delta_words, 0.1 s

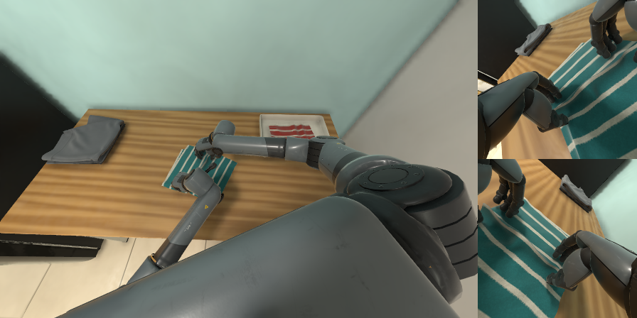R -161 661 426, -1 100 -1, -97 -1 24, 38, tips 17 19 124, 26 73 125, 6 75 125, -15 76 122. L -219 662 272, -1 100 0, 90 1 -45, 39, tips 17 -19 124, 26 -75 126, 6 -75 125, -15 -75 122. Base. Head -22 58. Camera 1487, 0 85 53, 100 0 0

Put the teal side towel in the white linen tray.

R left 1 open 13t500494500i501507499m500506499r500504499 L left 1 away 1 open 13t500507500i501495499m500495500r500495499 B500500500 E501500
